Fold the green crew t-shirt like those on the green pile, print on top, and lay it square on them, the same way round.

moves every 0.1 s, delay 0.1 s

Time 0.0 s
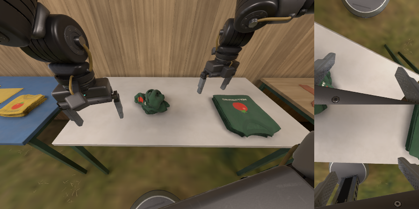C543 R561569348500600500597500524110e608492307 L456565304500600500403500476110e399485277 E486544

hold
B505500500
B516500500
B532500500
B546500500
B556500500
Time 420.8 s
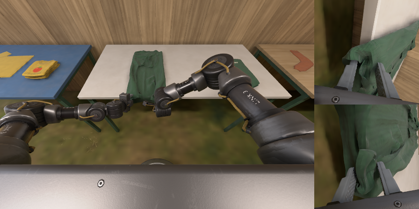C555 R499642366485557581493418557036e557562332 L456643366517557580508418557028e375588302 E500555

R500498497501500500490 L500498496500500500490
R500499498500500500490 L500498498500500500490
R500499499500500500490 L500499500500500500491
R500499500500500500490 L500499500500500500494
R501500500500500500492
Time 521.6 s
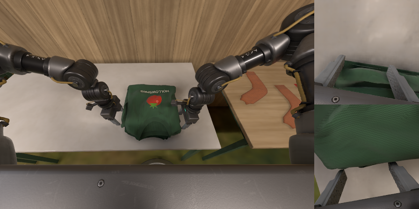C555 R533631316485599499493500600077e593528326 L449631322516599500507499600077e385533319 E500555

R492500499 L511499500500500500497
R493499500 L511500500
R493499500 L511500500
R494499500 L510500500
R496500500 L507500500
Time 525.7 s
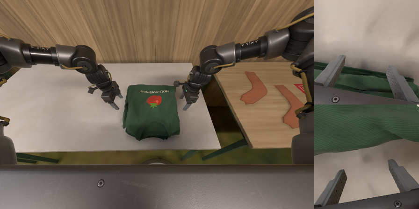C555 R539629347484599499492500600077e596527324 L443629348516599499507500600076e386533319 E500555

R500500520 L500499515
R500499511 L500499508
hold
L500500500
hold
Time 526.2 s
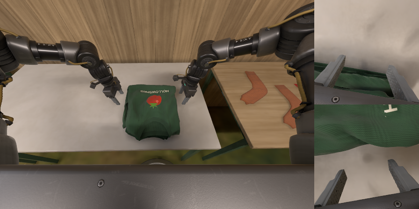C555 R539629354484599499492500600077e594527325 L442629354516599499507499600076e388533320 E500555

hold
R503492499500501500505 L498492499500500500505
R506482497500501500515 L494482497500500500515e495486494
R510470493 L490469493e489477488
R514463490500499500520 L486463489500500500513e485476484
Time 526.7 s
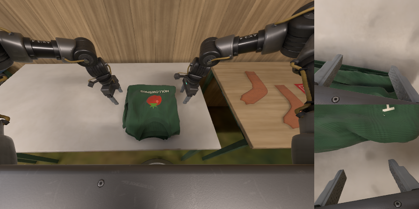C555 R541623352484599499494500600092e597523323 L440623352516599500507499600091e385528318 E500555

R517460487 L483460487e482476480
R519461486500500500505 L482461485500500500505e481477478
R520464483 L481464483e480479476
R522465481500500500505 L480466480499500500505
R523468478 L478468478
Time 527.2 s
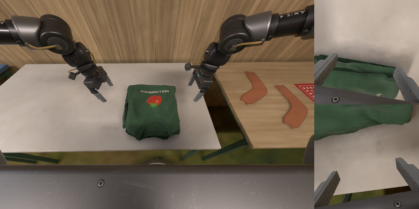C555 R551604345484599500493499600108e609510312 L431604345516599500507499600108e375517307 E500555

R523470477 L478470476
R519477480 L481477479
R514484485 L486484484
R508492492 L493492492
L498498498
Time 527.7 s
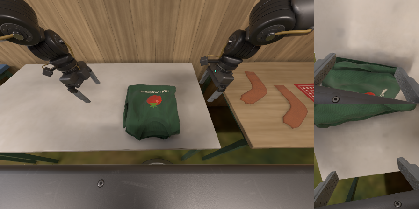C555 R559594336484599500493499600108e618505302 L423593336516599499507499600108e367513297 E500555

hold
hold
hold
hold
hold
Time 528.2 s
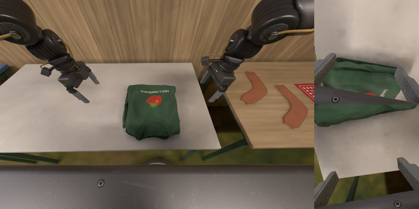C555 R559593336484599500493499600108e618505302 L423594336516599499507500600108e367513296 E500555

hold
hold
hold
hold
hold
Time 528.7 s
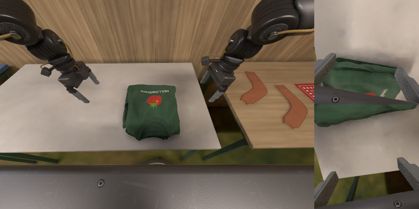C555 R559594336484599500493499600108e618505302 L423594336516599499507500600108e367513296 E500555

hold
hold
hold
hold
hold
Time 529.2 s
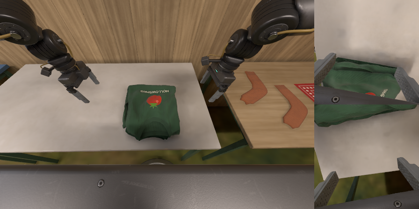C555 R559594336484599500493499600108e618505302 L423594336516599499507500600108e367513296 E500555

done
